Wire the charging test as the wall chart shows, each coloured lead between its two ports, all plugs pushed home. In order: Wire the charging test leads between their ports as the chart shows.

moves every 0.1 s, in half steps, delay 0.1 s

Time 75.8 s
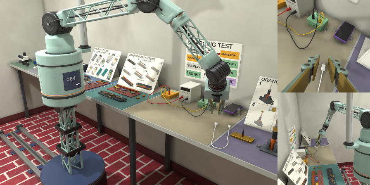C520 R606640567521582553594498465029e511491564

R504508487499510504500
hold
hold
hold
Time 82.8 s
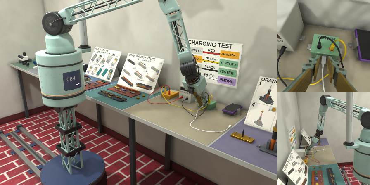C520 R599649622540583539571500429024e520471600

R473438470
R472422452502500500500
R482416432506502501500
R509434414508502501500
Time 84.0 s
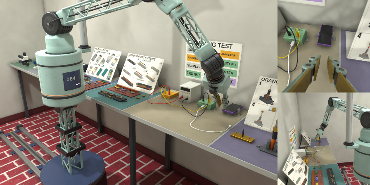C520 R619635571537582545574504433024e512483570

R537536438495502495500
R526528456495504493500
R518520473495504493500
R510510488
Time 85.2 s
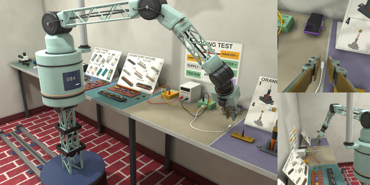C520 R625647560537582544576500435024e513501565

R500550500
R500540500500498498500
R500522500
R500514500
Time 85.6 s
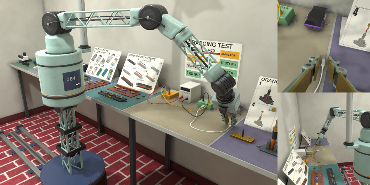C520 R624655560536582545578500437024e514511564

R500506500
hold
hold
R500500500500500500476
hold
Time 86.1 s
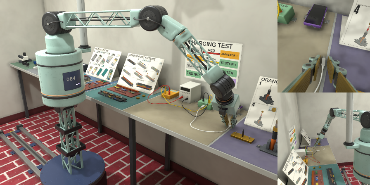C520 R624656560536582545578500437024e514511564

hold
hold
hold
hold
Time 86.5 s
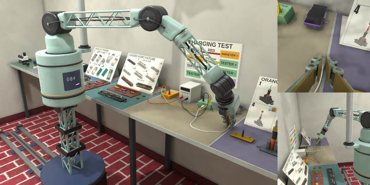C520 R624656560536582545578500437011e514511564

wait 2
R500488500
R501472504
R498456514500502502500
R495452531500504502500
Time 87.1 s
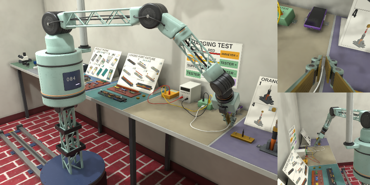C520 R624651561537582544577500436011e514505565

R491462562500508502500
R489478589503508504500
R495498600501508504500
R504510596501508504500
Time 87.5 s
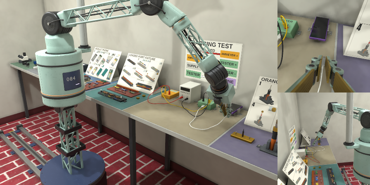C520 R623646578540581542573500431011e516490575

R516516579498506502500
R523520559
R522516539
R517512522
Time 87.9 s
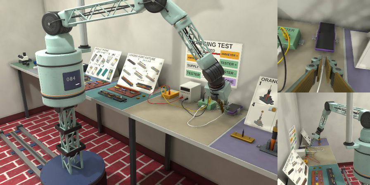C520 R627650591539583540571501429011e520491584

R509504509
R505502503
R500502502500500498500
R500500500500500498500
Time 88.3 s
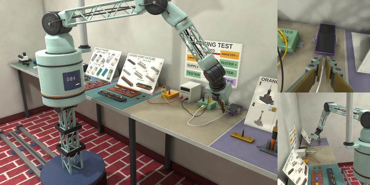C520 R628650592540582540571500430011e521492585

hold
hold
hold
R500502502
R505500503
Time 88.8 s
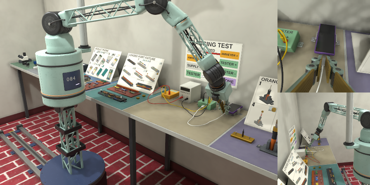C520 R628650592541582540571500429011e521492585

R507500505
R507500507
R507500507
R507500507
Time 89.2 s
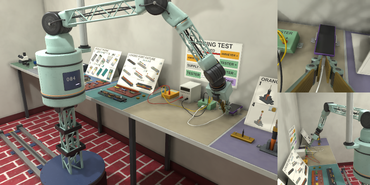C520 R629650593540582540571500429011e521493586

R507500507
R507500509
R510500511
R512500512
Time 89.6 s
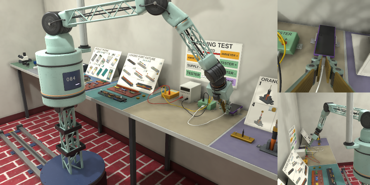C520 R630650594540582540571500429011e521493587

R512500510
R509502509
hold
hold
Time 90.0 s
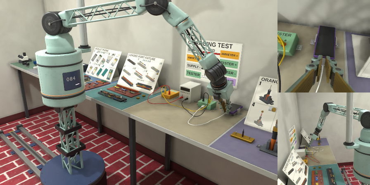C520 R631650595540583540571500429011e522493587

R503500504
R500500502502500498510
R500500500502500498509
hold
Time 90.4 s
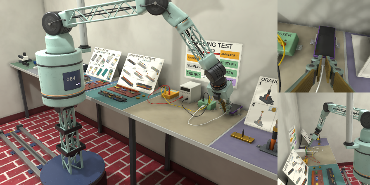C520 R631650595541582540571499429011e522493587

hold
hold
R495492495
R491482491
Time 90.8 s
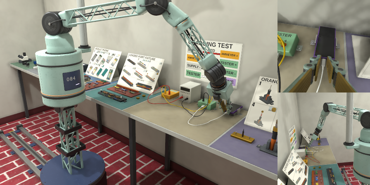C520 R631650595541582540571499429020e521493587

R483468484
R479458479500500502540
R473444472
R467434469
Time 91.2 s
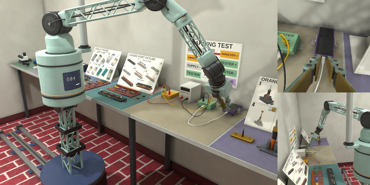C520 R627643591541582540570499429020e518483584

R465430467
R467434467
R471444472
R476456477
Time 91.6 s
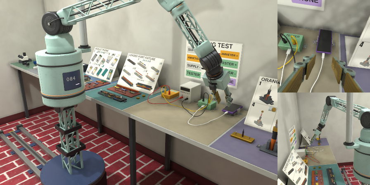C520 R620629584542582540570499429060e513469580

R483468484
R491480491
R495490497
hold
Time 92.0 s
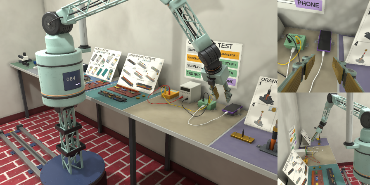C520 R617623581541582540570499429060e510465579

hold
hold
hold
hold
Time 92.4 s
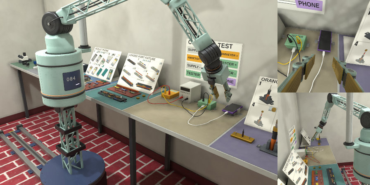C520 R617623581540582540571500429060e510465578

hold
hold
hold
hold
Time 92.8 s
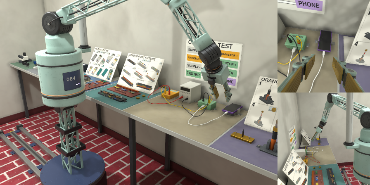C520 R617623581540582540571500429060e510465579

hold
hold
hold
hold
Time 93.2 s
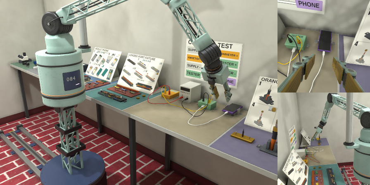C520 R617623581540582540571500429060e510465579

done
